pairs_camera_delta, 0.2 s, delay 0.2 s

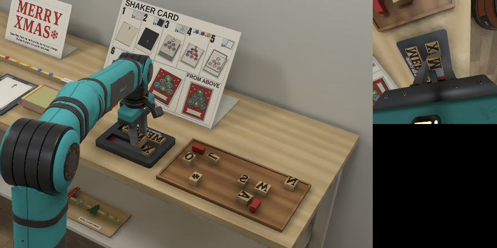R -133 33 1729, 0 76 65, -52 55 -65, 33. Camera 1923, 4 -80 -59

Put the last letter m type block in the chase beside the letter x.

position x=+0 y=+1 z=+1 rotation rx=+0.0 ry=-0.9 rz=-0.6 grip=-9
